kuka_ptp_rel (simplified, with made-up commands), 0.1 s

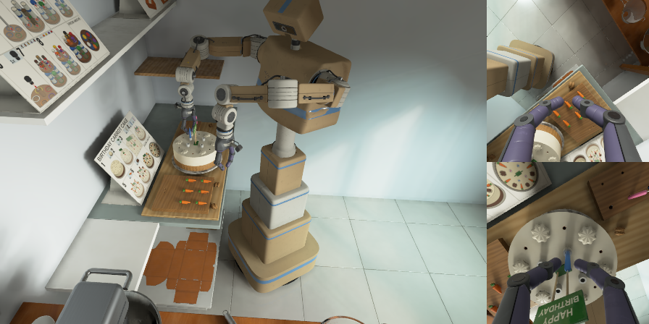R joints 92 32 -112 87 -69 2 -64, 422 -279 1017, 0 0 -100, -87 -49 0, 19, tips 0 -18 146, 0 17 146. L joints 108 16 -114 85 -72 18 0, 435 183 1121, 0 0 -100, 94 35 0, 12, tips 0 15 146, 0 -14 147. Torso joints 684. Base. Camera 835 1043 1893, -38 -68 -62, -88 47 3

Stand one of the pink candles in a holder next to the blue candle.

R: PTP_REL {A1 3.44, A2 0.14, A3 -1.56, A4 1.97, A5 -0.51, A6 1.86, A7 3.05}
R: GRIP(18.6)
L: PTP_REL {A1 0.10, A2 0.03, A3 0.03, A4 0.04, A5 -0.06, A6 0.07, A7 0.00}
L: GRIP(11.5)
